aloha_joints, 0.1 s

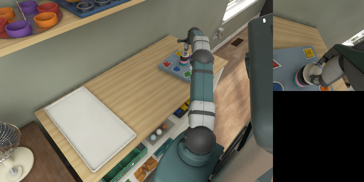R joints 60 59 47 37 0, 457 -665 137, 0 0 -100, 49 -87 0, 16, tips 15 23 124, 15 65 126, 7 45 63. Torso joints 619. Base. Camera 16 422 898, 45 -53 -72, -78 -63 -2
[1.052, 1.024, 0.823, 0.649, 0.002, 0.17, 0.015, 0.023, 0.124, 0.015, 0.065, 0.126, 0.007, 0.045, 0.063, 0.619, 0.000, 0.000, 0.000]

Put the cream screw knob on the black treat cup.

[1.051, 1.030, 0.832, 0.634, 0.003, 0.01, 0.015, 0.032, 0.123, 0.016, 0.056, 0.123, 0.007, 0.045, 0.063, 0.619, 0.000, 0.000, 0.000]
